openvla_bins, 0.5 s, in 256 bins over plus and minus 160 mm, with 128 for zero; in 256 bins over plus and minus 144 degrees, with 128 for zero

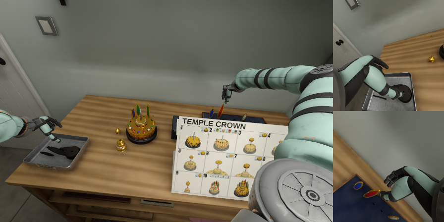R 324 -62 787, -6 77 63, 8 -63 77, 21, tips 13 23 104, 20 57 105, 5 56 105. L -422 84 561, 29 63 72, 42 60 -68, 46, tips 13 1 104, 13 -80 105, 5 -37 62. Base. Head -35 35. Camera 594, 5 -77 -64

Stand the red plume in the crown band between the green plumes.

127 141 139 128 128 128 59 128 127 129 128 128 129 128 128 128 128 128 128 128 128 128 147 128 128 128 128 128 128 128 128 128 128 128 128 128 128
